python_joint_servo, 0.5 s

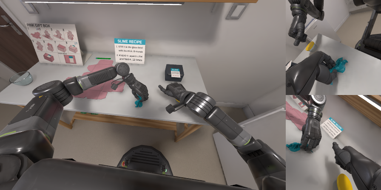R joints 34 38 -44 134 20 -74 39, 436 -88 883, 28 13 -95, 86 40 31, 0, tips 54 100 78, 23 46 56, 5 45 53, -12 42 47, -29 44 50. L joints 70 36 -76 90 103 -71 -64, 438 78 813, 0 0 -100, 34 94 0, 7, tips 16 -40 119, 21 -59 123, 4 -66 123, -12 -65 121, -28 -67 109. Torso joints 253. Base. Head 7 50. Camera 105 9 1331, 58 8 -81, 12 -99 -1
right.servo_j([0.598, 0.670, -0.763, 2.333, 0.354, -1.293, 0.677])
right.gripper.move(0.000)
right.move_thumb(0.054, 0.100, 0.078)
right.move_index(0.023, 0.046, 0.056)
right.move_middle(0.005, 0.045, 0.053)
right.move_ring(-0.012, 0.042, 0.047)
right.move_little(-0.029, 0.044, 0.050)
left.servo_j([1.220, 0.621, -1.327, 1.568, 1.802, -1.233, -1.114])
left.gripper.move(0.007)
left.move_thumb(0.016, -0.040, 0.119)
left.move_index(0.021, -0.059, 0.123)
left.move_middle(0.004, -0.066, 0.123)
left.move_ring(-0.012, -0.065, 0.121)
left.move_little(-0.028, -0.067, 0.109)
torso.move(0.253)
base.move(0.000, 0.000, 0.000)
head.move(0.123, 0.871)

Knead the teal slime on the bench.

right.move_index(0.024, 0.048, 0.056)
right.move_middle(0.005, 0.046, 0.052)
right.move_ring(-0.012, 0.043, 0.046)
right.move_little(-0.029, 0.044, 0.049)
left.servo_j([1.219, 0.620, -1.328, 1.567, 1.800, -1.232, -1.115])
left.gripper.move(0.012)
left.move_thumb(0.015, -0.032, 0.123)
left.move_index(0.021, -0.056, 0.124)
left.move_middle(0.004, -0.065, 0.124)
left.move_ring(-0.013, -0.057, 0.122)
left.move_little(-0.028, -0.060, 0.109)
